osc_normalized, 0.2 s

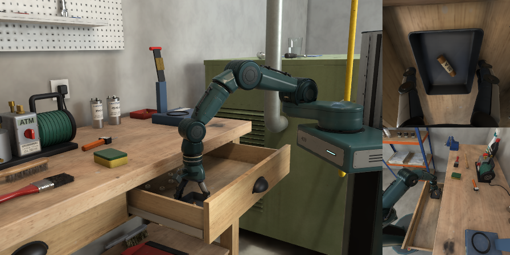R 536 -2 752, 0 0 -100, 71 -70 0, 106, tips 0 -63 123, 10 63 123, -10 63 123. Camera 700 931 1203, -17 -96 -22, -98 18 -2

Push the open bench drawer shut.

[0.001, -0.004, 0.206, 0.000, 0.000, 0.000, -1.00, 0.000, 0.000, 0.000, 0.000, 0.000, 0.000, 0.000, 0.000, 0.000]
